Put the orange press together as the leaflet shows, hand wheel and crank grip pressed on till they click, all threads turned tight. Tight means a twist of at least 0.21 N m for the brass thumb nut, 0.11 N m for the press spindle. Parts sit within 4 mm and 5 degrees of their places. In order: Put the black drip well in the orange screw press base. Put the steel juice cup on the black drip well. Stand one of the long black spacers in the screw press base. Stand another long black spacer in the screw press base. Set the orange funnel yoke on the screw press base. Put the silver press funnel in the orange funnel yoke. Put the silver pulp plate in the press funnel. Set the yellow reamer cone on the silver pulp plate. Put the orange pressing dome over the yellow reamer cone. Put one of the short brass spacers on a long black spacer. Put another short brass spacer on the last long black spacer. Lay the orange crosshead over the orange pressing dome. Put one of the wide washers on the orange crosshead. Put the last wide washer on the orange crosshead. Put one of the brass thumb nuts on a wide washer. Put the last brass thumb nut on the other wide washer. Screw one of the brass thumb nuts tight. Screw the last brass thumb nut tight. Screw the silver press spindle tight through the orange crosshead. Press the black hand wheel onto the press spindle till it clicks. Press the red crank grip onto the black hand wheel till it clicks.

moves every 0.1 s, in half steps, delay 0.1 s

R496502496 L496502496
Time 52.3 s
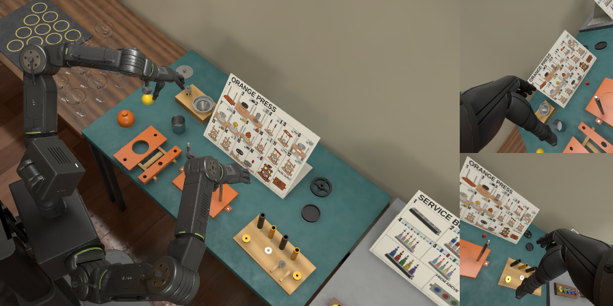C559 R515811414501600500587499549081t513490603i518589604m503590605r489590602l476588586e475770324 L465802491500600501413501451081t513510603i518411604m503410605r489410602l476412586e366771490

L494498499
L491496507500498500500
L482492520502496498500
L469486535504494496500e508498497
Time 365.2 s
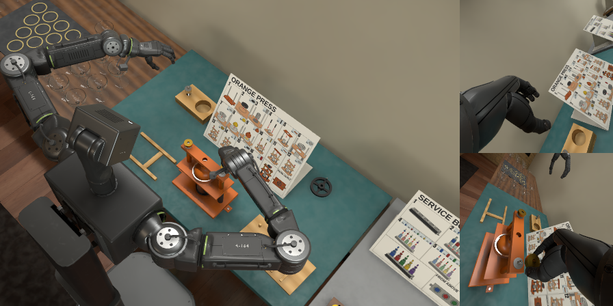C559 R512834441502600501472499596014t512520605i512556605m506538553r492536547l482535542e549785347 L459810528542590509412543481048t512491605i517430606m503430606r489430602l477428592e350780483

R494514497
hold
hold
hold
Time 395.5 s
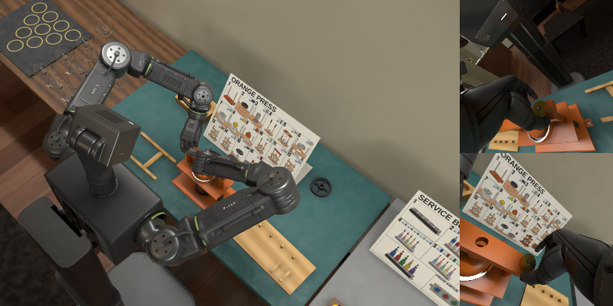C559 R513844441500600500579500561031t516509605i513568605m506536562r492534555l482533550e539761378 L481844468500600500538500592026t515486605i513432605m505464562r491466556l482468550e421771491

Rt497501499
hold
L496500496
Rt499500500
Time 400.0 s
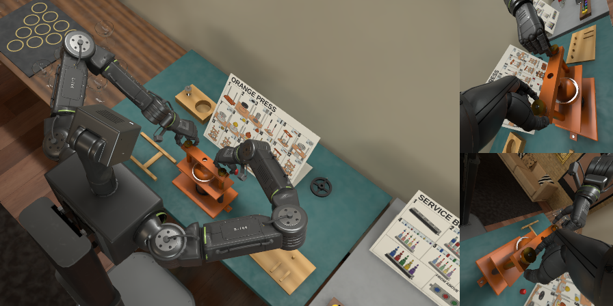C559 R513844444503600502410502544020t512515604i513560604m506536563r492534556l482533550e548779361 L481844468499600500400499496023t513485604i513437605m506464562r491466556l482467550e394766495

R491502493498500504500 L502504500500500496500
R493502493 L502502498
hold
hold
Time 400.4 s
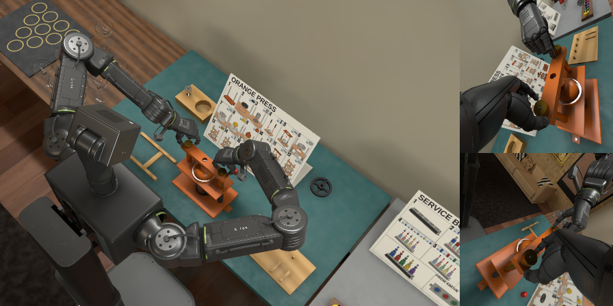C559 R512844443500600501410500544022t512515604i513564605m506536563r492534556l482533550e548780361 L482844469501600499400501496023t513485604i513436605m506464562r491466556l482467550e392769496

hold
hold
L496504494
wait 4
R498500498
L496506494
hold
hold
hold
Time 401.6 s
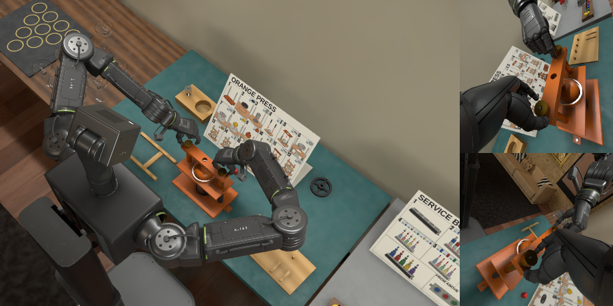C559 R512844443500600501410499544022t512515604i513564605m506536563r492534556l482533550e548780361 L482844469502600499400502496023t513485604i513436605m506464562r491466556l482467550e392769496

Rt501501500i500499500 L496504494t500499500i500501500
R496502494 L494504495t500496500i500503500r500500499
R493502491498500500500t500501500i500499500 L493506493500500502500t501491499i501509499m500500499r500500498l500500498
R491502489 L493508493500500504500t500499500i500501500m499500500r500501500l500500499
R491502489 L493508491t500502500r500500501
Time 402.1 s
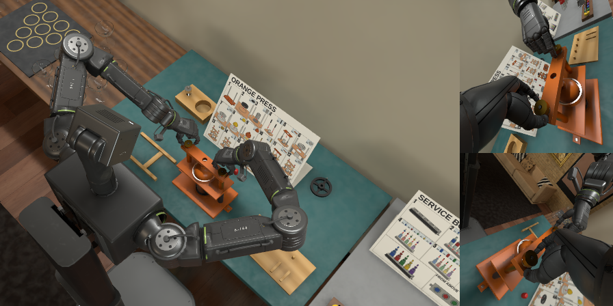C559 R512844443500600501410499544021t513516604i513563605m506536563r492534556l482533550e548780361 L482844469502600499400502496016t513481604i513441605m505464562r491466555l482467549e392769496

R493502491498500498500 Lt500503500i499496500m500500501r500500501l500500501
hold
hold
L496504494500500502500
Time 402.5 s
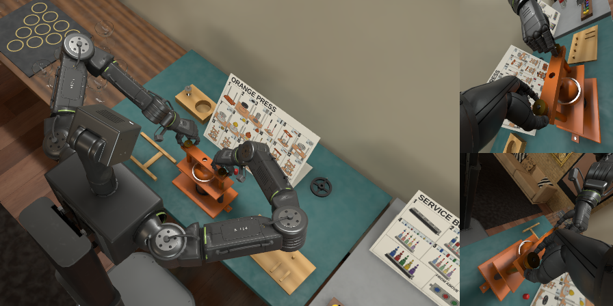C559 R511844442500600500410500544021t513516604i513563605m506536563r492534556l482533550e548780361 L482844469501600500400501496021t513484604i513438605m505464563r491466556l482467550e393769496

hold
hold
L496504494
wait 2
R498502496t500505500i500495500 Lt500495500i500504500
L497504494502500502500
R497502494i500494500 Lt500495500i500504500
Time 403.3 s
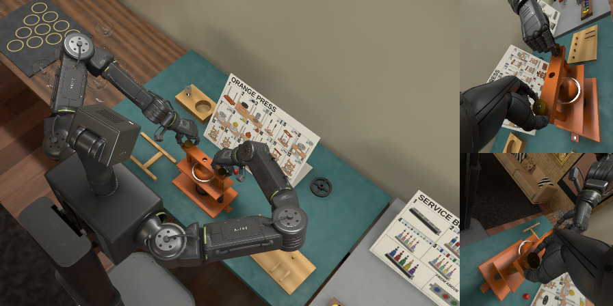C559 R511844442500600500410500544019t513517604i513562606m506536563r492534556l482533550e548780361 L481844469500600500400500496020t513483604i513438605m505464563r491466556l482467550e393769496

Rt500499500i500494500 Lt500496500i500504500
Ri500494500 Lt500501500i500504500
R498502496t501516496i502485495m500500499r500500499 Li500502500
Rt503531488i505471486m500500497r500500497l501500498 Lt501484496i502514496m500500499r500500499l501500499
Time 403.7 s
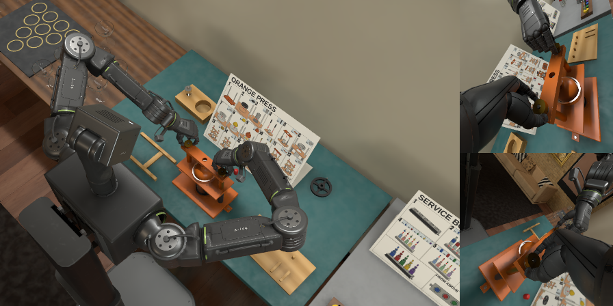C559 R511844441500600500410500544016t512518605i513557606m506536563r492534556l482533550e548780361 L482844469500600500400500496015t513480605i513442605m505464563r491466556l482467550e393768496

Rt505541479i508462476 Lt503468488i505529487m500500497r500500497l501500498
Rm500500497 L495504492t505459479i507538478
Ri507462476m500500497r500500498l501500498 Lm500500497l501500498
Ri508462476r500500498 Lt505460479i507537478m500500497r500500498l501500498
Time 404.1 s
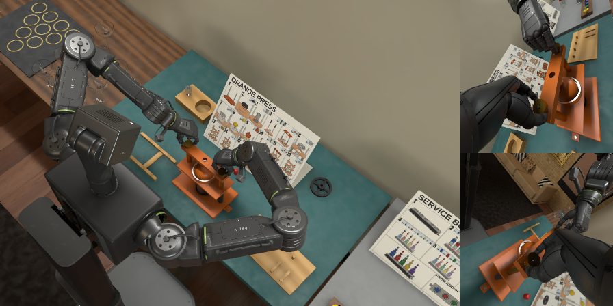C559 R511844441500600500410500544011t512522604i513555605m506536560r492534553l482533548e548780361 L482844469500600500400500496012t512478604i513445605m505464560r491466553l482467548e393769496

R498500496500504500500m500500497r500500498l500500498 L495504492500504500500t506460479r500500498
R498500496500510500500 L497504492500510500500m500500497r500500498l500500498e516506503
R498502496500524500500m500500497r500500498l500500498 L495504492500522500500e518506500
R498502496500536500500 L495504490498536502500m500500497r500500498l500500498e514510503
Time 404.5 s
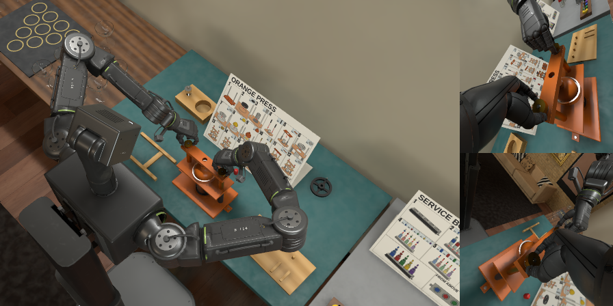C559 R511844441500600500411500545011t512522604i513556605m506537556r492534551l482533546e548780360 L481844469500600501400500498011t512478604i513444605m505463557r492466551l483467546e393769496

R498502496500546498500 L495504490498546502500e514514503
R498500496500552498500t508539480m500501498r500501498l500501499 L495504490498552500500e512524505
R498500496500554498500 L497504490500554500500m500499498r500499498l500499499e518522504
R498500496500554500500 L497502490500554498500
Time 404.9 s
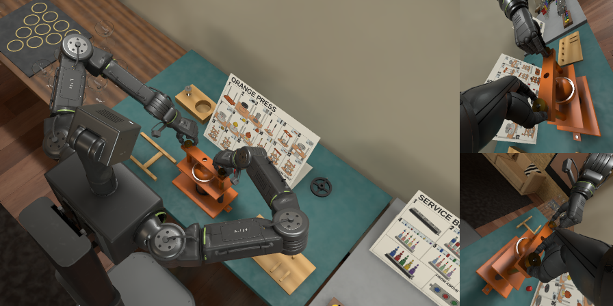C559 R511844441500600499422500563011t510522604i513556605m506537554r492534549l482533544e548777357 L481844469499600500402499517011t514477604i512443605m506463554r492467550l482467544e391771496

R496502496500554500500 L497502490500554500500t503462479i508539477
R496502494500552500500 L497502490500552500500
R494502495500544500500t508539479i508462477r500501499l500501499 L497502490500544500500
R494502495500534500500 L497502490500534500500
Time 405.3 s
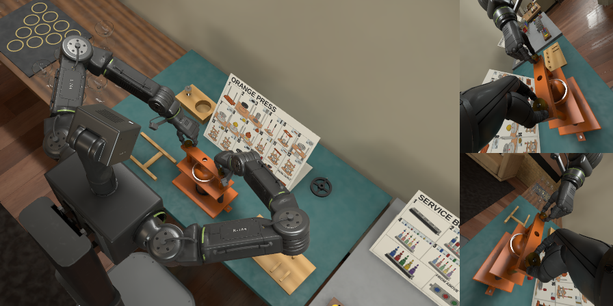C559 R511844441500600499442501582012t511522604i513556605m506538553r492534548l482534544e547772355 L481844469499600501410499543011t517476604i512443605m505462553r492466548l482466544e391772496

R494502495500526500500 L497502490500526500500t499463480r500499499l500499499
R494502495500522500500 L495502490500522500500
R496502494500496498500e502522522 L497502494500496500500
hold
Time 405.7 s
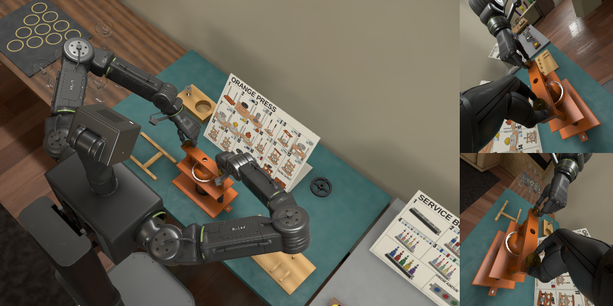C559 R511844441499600499456500590012t510522604i513555605m506538553r492535547l482535543e547769355 L482844469500600500418500557011t518476604i512443605m505462553r492465547l482465543e392775497

Lt497462480r499499499
hold
hold
R494502495500504500500 L497500494502508502500
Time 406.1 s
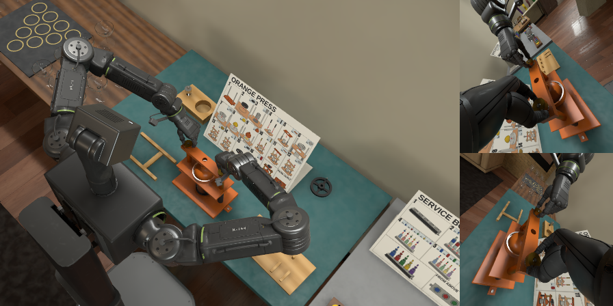C559 R511844441500600499452501588012t511522604i513556605m506538553r492535547l482535543e547770355 L482844469500600500415500553011t518476604i512443605m505462553r491464547l482465543e392774497

R494502495500510500500 L497500494502518502500t497463480i508540476
R493504493500522500500 L497500494502526502500
R493504493500536500500 L497502494502528500500
R493504493500546500500e498504522 L497500494500522500500t496463480
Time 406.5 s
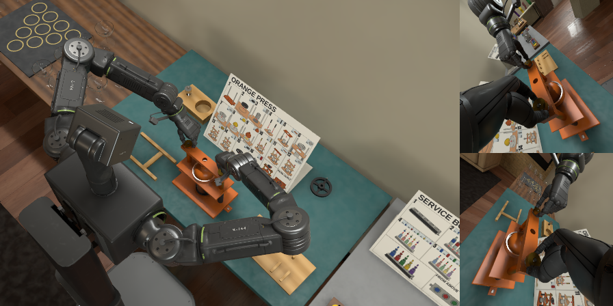C559 R511844441500600499456500590012t511522604i513556605m506538553r492535547l482535543e547770355 L482844469499600500419499558011t518476604i512443605m505462553r491464547l482465543e392775497

R496504494500550500500t510539479r499501499l500501500e498508524
R496504494500542500500
R496504496500532500500 Lt495463480
R494504495500496500500e498504524 L497500494500500500500
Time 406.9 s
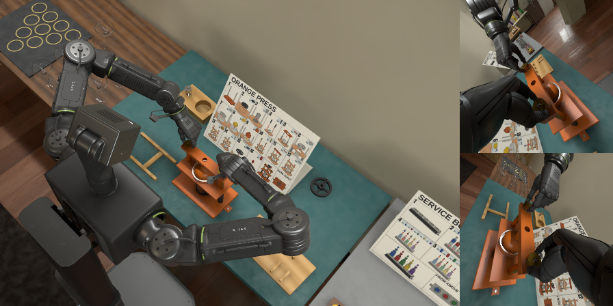C559 R511844441500600499478501597011t511523604i513556605m506538553r491536547l482535543e547771354 L482844469500600500424500565011t518476604i512443605m505462553r491464547l482465543e393777497

hold
R494504495500484500500
Lt494462479i508540475
hold
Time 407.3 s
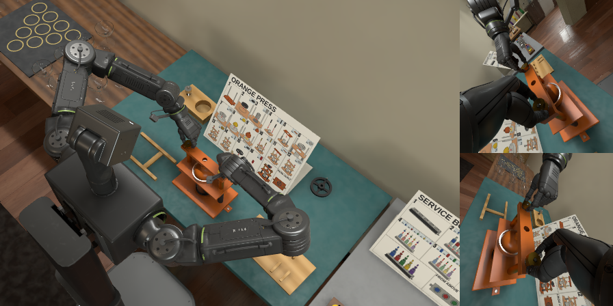C559 R511844441500600499477500597012t512523604i513556605m506538553r491536547l481535543e547771354 L482844469500600500424500565011t517476604i512443605m505462553r491464547l482465543e392778497

hold
R494504495500504500500 L497500494502508500500
R496504494500510500500 L497500494502514500500
R496502494500524500500 L499500494502514500500t494463480i507541475
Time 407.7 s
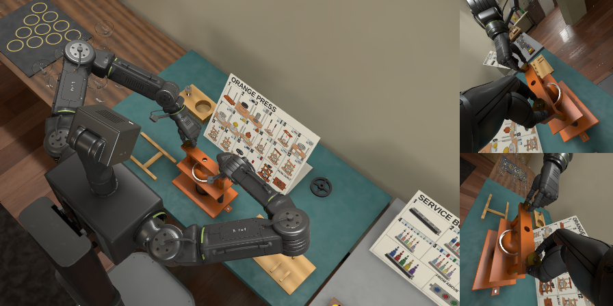C559 R511844441500600500476500597012t512522604i512556605m506538553r491536547l481535543e547771354 L481844469500600500424500565011t516476604i512443605m505462553r491464547l482465543e392778497

R498502496500536498500
R498502496502546498500
R498502496502552500500
R498502496502554500500
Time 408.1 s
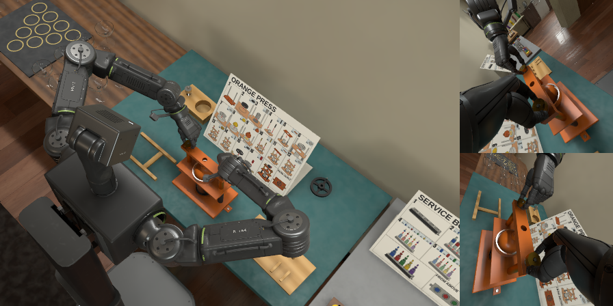C559 R511844441500600500491500600012t511522604i513556605m506538553r491536547l481535543e548773354 L481844469500600500428500569011t516476604i512443605m505462553r491464547l482465543e393778497

R498502496502552500500t510539478i508462478
R498502496500544500500e497510538 Lt493463479i507541474
R498502496500534500500
R500502498500526500500
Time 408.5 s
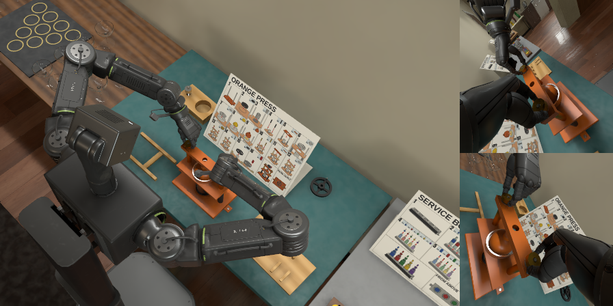C559 R511844441500600500517500599011t511523604i513556605m506538553r491536547l481535543e548777357 L481844469500600500428500569011t516476604i512443605m505462553r491464547l482465543e393778497

R498502498500520500500
R498502498500518498500
R498502496500518498500
R498502496500518500500
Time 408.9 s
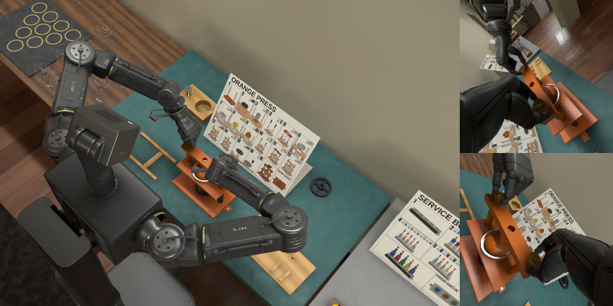C559 R511844441500600500529500596011t511523604i513556605m506538553r491536547l481535543e548777359 L481844468500600500428500569012t513477604i513443605m505462553r491464547l482465543e393778497

R500502496500520500500
R500502496500520500500
R498502496500518500500
R498502498500518500500t511539478
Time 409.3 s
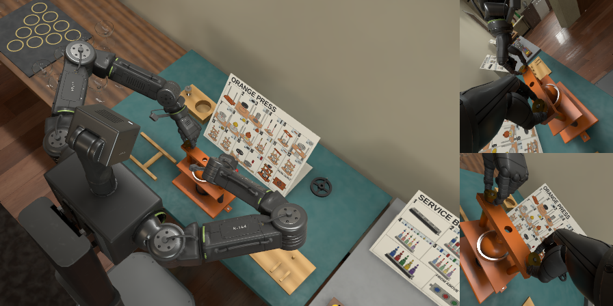C559 R511844441500600500538500592011t511523604i513556605m506538553r491536547l481535543e547777361 L481844469500600500428500569012t513477604i513443605m505462553r491464547l482465543e393778497

R500502498500518500500
R500502498500520500500
R500502498500520498500
R498502498500520498500
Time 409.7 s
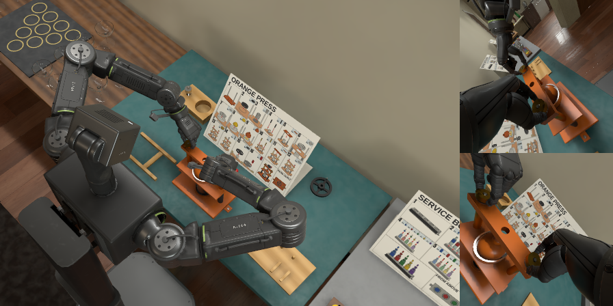C559 R511844441500600501546500589012t511523604i513556605m506538553r491536547l481535543e547778363 L481844469500600500428500569012t513477604i513443605m505462553r491464547l482465543e393778497

R498502498500518498500e494498529
R498502496500518500500
R500502496500520500500t512540478i508462479e492488527
R498502498500530500500e486474543
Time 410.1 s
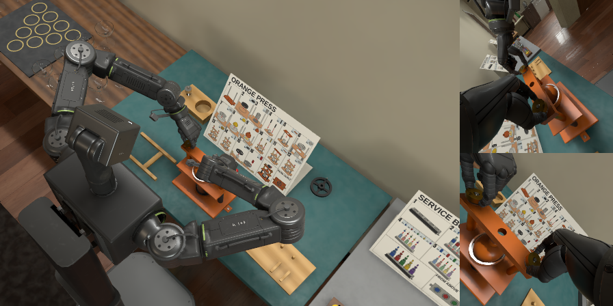C559 R511844441500600500554499584012t511523604i513556605m506538553r491536547l481535543e547778366 L481844469500600500428500569012t513477604i513443605m505462553r491464547l482465543e393778497

R500502498500540500500e479460556
R498502498500548500500e472450567
R500502498500550500500e466448569
R500502498500540498500
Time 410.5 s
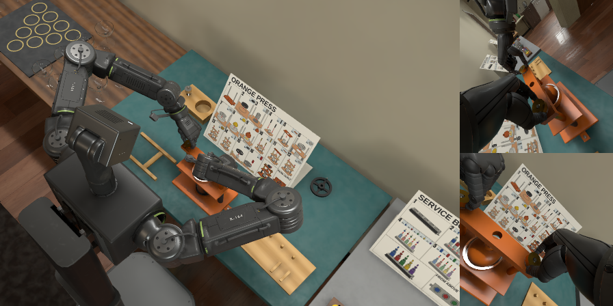C559 R511844441500600501568500574012t512523604i513556605m506538553r491536547l481535543e544773372 L481844469500600500428500569012t513477604i513443605m505462553r491464547l482465543e393778497

hold
hold
R502500496500496500500 L499502494500500500500
hold
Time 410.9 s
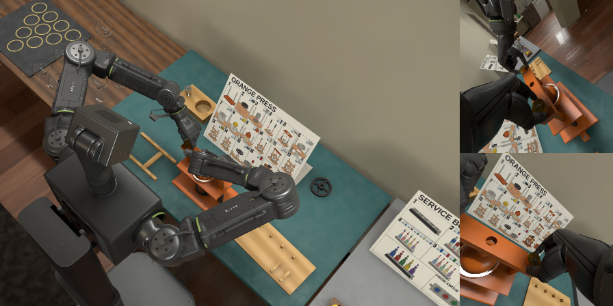C559 R511844441500600501579499562012t512522604i513556605m506538553r491536547l481535543e541767378 L481844469500600500428500569012t512477604i513443605m505462553r491464547l482465543e393778497

hold
R500502496
hold
R500502496500504500500
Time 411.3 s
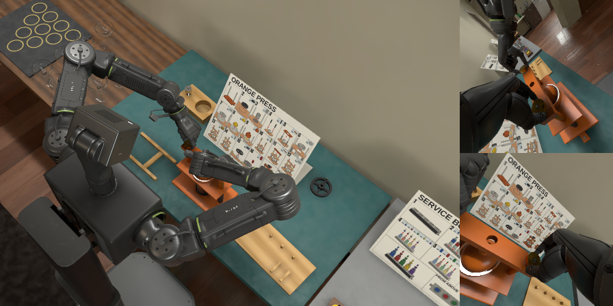C559 R511844441500600501576499565012t513522604i513556605m506538553r491536547l481535543e541767377 L481844468500600499427501568012t512477604i513443605m505462553r491464547l482465543e393778497

R500502496500514500500e493500517
R500502496498520500500e488492525
R500502498498518500500
hold
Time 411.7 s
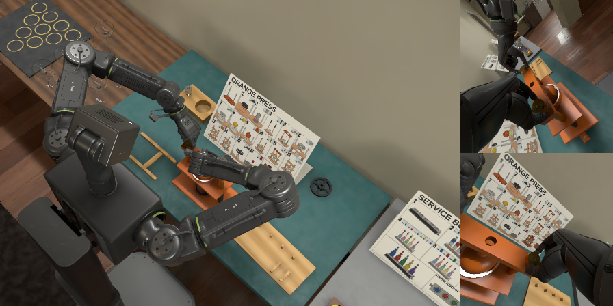C559 R511844441500600501580500560012t512523604i513556605m506538553r491536547l481535543e541766378 L481844468500600499427501568012t512477604i513443605m505462553r491464547l482465543e393778497

hold
R500502496500504500500
Lt498462480i506541475
hold
hold
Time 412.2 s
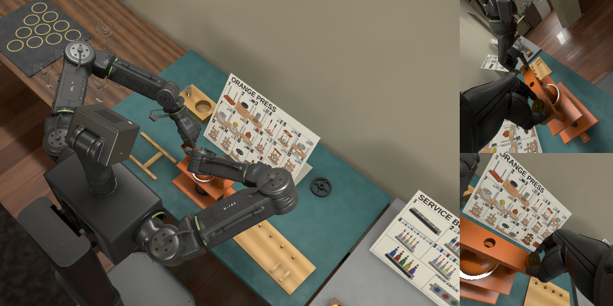C559 R511844441500600500582500558012t512522604i513556605m506538553r491536547l481535543e540765379 L481844468500600499427501568012t512477604i513443605m505462553r491464547l482465543e393778497

R500502496500508500500e495498510
R500502496500514500500e491496517
hold
hold
hold
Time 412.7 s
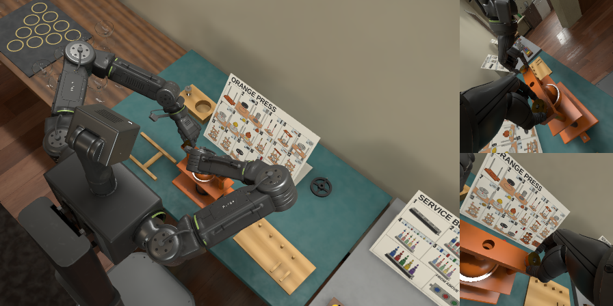C559 R511844441500600500584500554012t512522604i513556605m506538553r491536547l481535543e539764381 L481844468501600499427501568012t512477604i513443605m505462553r491464547l482465543e393778497

hold
hold
Rt507523492i503479493e497500506 L500500496502502502500t498479493i503523492
Rt500501500i500499500 Lt500501500i500501500
Rt500499500i500501500e495494508 Li501499500
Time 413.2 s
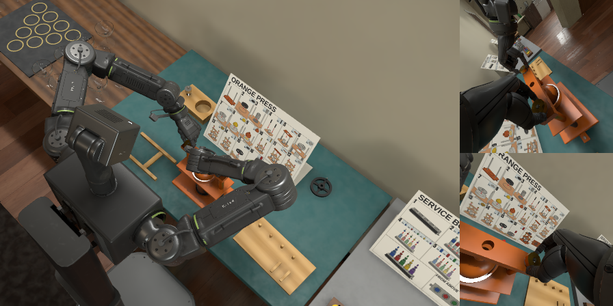C559 R511844441500600501585500553012t512522604i513556605m506538553r491536547l481535543e538763381 L481844468500600499427501568013t512478604i512443605m505462553r491464547l482465543e393778497

R500502496t501499500i500502500 L500502496t499501500i501498500
R498502496500500500500t501499500i500502500 Lt499501500i501498500
Rt501499500i500503500 Lt499501499i500498500
R498502496500494500500t501494500i500506500m500499504r500499503l501498502e500502500 Lt499506499i500494500m500501504r500501503l500501503
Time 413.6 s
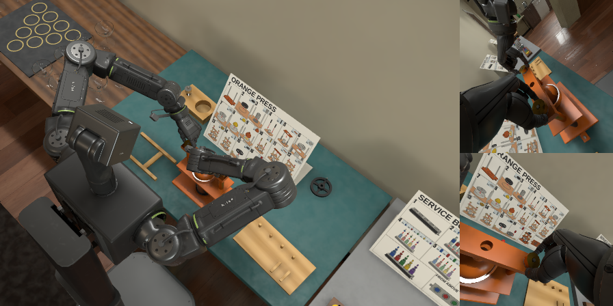C559 R511844441500600500585500553017t511519604i513559605m506538553r491536547l481535543e537761382 L482844468500600500427500569017t513481604i513440605m505462553r491464547l482465543e393778497

R498502496500486500500i500504500m500499506l500499502e500496496 Lt499506500i499496500m500500505
R498502496500472500500t501496500m500499507r500499506l500499503 Lt500504500i499498500m500500506r500501506l501502505
R496500496500456500500t501500500m500500505r500499504l500499502 L498500496502500500500t501501501m500500505r500501503
R496500496500436500500t500501500m500500504r500500503l501498503e528516447 Lt501499500m500500504l500500502
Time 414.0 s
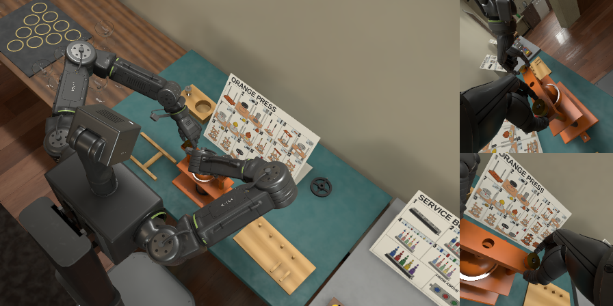C559 R512844441500600500580500560023t513514604i513563605m506536559r491535551l481534545e537760381 L482844468500600500428500569024t512486604i512436605m506463558r491466551l482467547e393778497

R496502494500418500500r500500502l501499503e540538426 Lm500500503r500500502l500500501
R498502496500406500500l501499502e543548416 Lt500499500l500500501
R497502494500400500500r500500502e539546414
R497502494502398500500l500500501e528536425 Lr500500502l501500501
